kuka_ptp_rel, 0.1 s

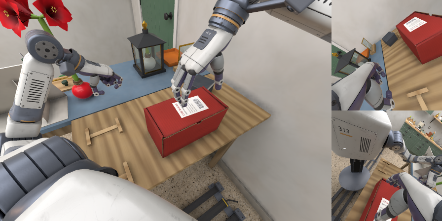R joints 111 2 -81 78 137 -95 -59, 380 97 1076, 7 -16 -98, -81 56 -15, 90, tips 15 -5 124, 21 99 125, 4 99 125, -12 100 122, -27 98 105. L joints -15 58 58 127 88 -101 -4, 344 441 959, 1 0 -100, -94 34 -1, 25, tips 16 -19 107, 17 -75 107, 6 -43 74, -10 -40 66, -21 -39 59. Torso joints 575. Base. Head 32 47. Camera 117 41 1286, 58 35 -74, 52 -85 0

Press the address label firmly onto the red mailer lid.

R: PTP_REL {A1 0.05, A2 0.16, A3 0.13, A4 0.29, A5 0.06, A6 0.01, A7 0.20}
R: GRIP(90.0)
